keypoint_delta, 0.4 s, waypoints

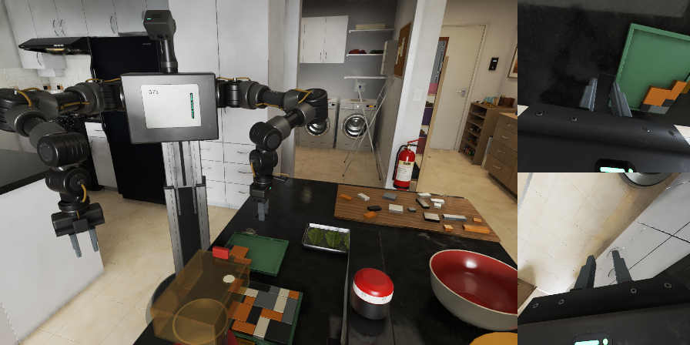R -477 484 662, 0 100 0, 79 0 61, 30. L 15 505 887, 0 100 0, -35 0 -94, 25. Base. Camera 1496, 0 36 93, 100 0 0

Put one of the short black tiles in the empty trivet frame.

R500500500 L429510444502501502496501495 B500500500
